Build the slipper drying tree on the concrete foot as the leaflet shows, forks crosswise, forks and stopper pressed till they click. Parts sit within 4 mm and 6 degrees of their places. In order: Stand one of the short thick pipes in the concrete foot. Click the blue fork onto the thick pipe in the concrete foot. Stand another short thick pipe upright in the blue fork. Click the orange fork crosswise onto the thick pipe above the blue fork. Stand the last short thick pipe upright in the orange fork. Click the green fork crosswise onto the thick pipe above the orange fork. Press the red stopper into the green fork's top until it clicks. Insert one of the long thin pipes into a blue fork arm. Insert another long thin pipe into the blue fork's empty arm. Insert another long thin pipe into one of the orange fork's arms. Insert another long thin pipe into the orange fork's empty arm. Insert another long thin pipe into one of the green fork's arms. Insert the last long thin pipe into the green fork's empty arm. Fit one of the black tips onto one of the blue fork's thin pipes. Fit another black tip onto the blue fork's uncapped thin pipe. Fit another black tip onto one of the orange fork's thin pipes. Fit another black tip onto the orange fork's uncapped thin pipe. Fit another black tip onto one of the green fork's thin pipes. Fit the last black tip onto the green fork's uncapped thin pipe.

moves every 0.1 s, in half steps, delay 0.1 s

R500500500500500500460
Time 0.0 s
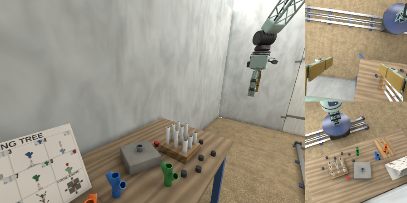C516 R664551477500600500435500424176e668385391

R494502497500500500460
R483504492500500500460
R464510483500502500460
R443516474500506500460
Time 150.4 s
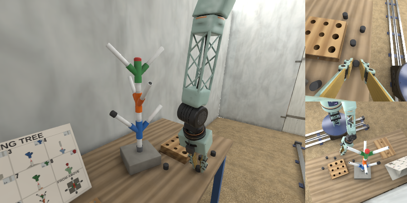C516 R559625400524593529576500435028e556431362

R487432519493506509500
R483424524487508510500
R480426530484510514500
R478432531484510516500
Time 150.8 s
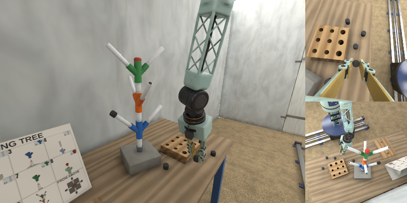C516 R555611405518596522573502431028e565417364

R478434531486510516500
R476438531486508516500
R476440533488508517500
R473440535488508517500
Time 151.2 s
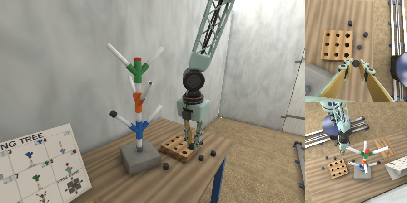C516 R550598411509599513568503427028e576406366

R473436539486508518500
R471432541483510520500
R466426544483510522500
R459418549483512524500
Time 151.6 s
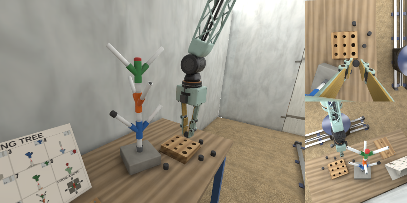C516 R545584419498600503563504422028e586399369

R457412555481512526500
R454406557478512527500
R450408558478514529500
R444410557480514530500
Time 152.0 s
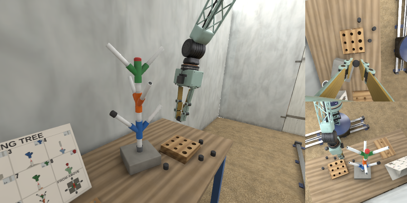C516 R535566430482598491555502416028e596395373

R442416555480512528500
R441430547483510524500
R443450537487508521500
R451476520492506515500
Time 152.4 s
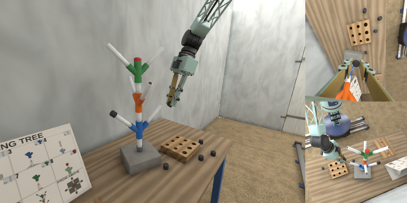C516 R524551439468593482548500412028e600397378

R461498507
R476508499
R488506498
hold
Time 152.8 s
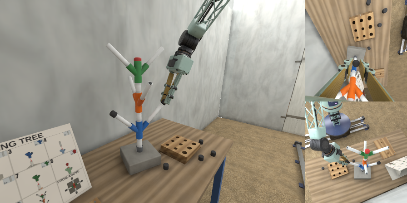C516 R518551440465592481547500412028e599399379

hold
R494504497
R491510495
R487514492
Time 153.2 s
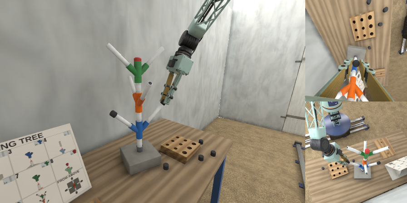C516 R517552439464592481547500412028e598400379

R487514494
R485518492
R483522492
R483518492
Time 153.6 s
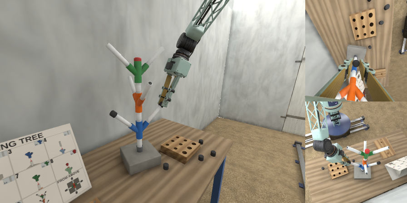C516 R514556438465592481547500412028e596402379

R489510494
R495504495
hold
hold
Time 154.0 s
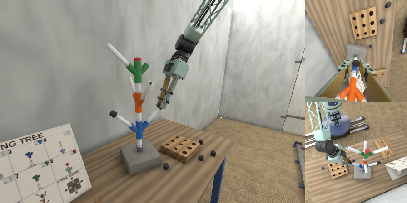C516 R513557437464592482547501412028e595403379

R498504500500500500524
hold
hold
hold
R500498500
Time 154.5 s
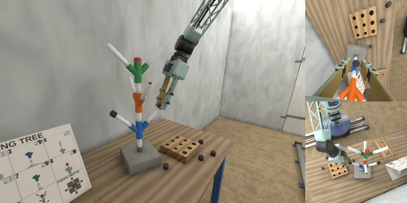C516 R513557437465592482547500412052e594403379

hold
hold
hold
R504490503
R510480503
